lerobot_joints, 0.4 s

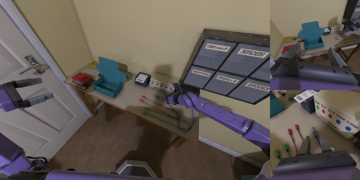R joints 68 65 97 111 52 36 10, 591 -185 844, 63 46 -63, 59 -81 1, 34. L joints 5 35 -120 127 52 122 -80, 389 432 1097, 81 -49 -32, -58 -77 -28, 94. Torso joints 670. Base. Camera 130 5 1387, 69 4 -73, 6 -100 0
{"right_j1.pos": 68.0, "right_j2.pos": 65.1, "right_j3.pos": 97.0, "right_j4.pos": 110.6, "right_j5.pos": 51.8, "right_j6.pos": 36.1, "right_j7.pos": 10.2, "right_grip.pos": 36, "left_j1.pos": 4.8, "left_j2.pos": 35.3, "left_j3.pos": -119.8, "left_j4.pos": 126.9, "left_j5.pos": 51.8, "left_j6.pos": 122.1, "left_j7.pos": -80.2, "left_grip.pos": 100, "t1.pos": 670.4, "forward.pos": 0.0, "left.pos": 0.0, "turn_left.pos": 0.0}

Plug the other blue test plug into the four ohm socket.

{"right_j1.pos": 67.8, "right_j2.pos": 62.2, "right_j3.pos": 96.4, "right_j4.pos": 107.5, "right_j5.pos": 51.7, "right_j6.pos": 36.0, "right_j7.pos": 10.1, "right_grip.pos": 36, "left_j1.pos": 4.8, "left_j2.pos": 35.3, "left_j3.pos": -119.9, "left_j4.pos": 126.8, "left_j5.pos": 51.8, "left_j6.pos": 122.0, "left_j7.pos": -80.3, "left_grip.pos": 100, "t1.pos": 670.4, "forward.pos": 0.2, "left.pos": 0.0, "turn_left.pos": 0.0}
